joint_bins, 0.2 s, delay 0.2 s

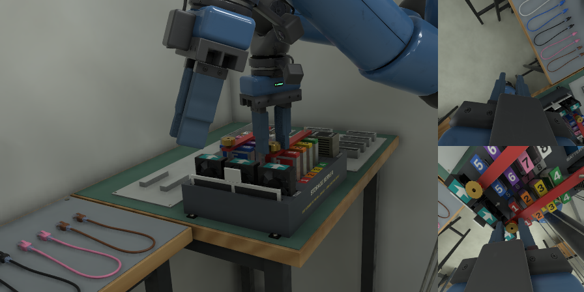R joints -54 26 77 0 -103 82, 382 194 128, 0 0 -100, -48 -88 0, 33. L joints 50 0 131 0 -112 0, 321 504 237, 22 26 -94, 77 -64 -1, 25. Torso joints 830. Base. Camera 48 850 352, 54 -79 -29, -84 -55 -7

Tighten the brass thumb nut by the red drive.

128 128 129 128 128 49 88 128 128 128 128 128 128 67 128 128 128 128
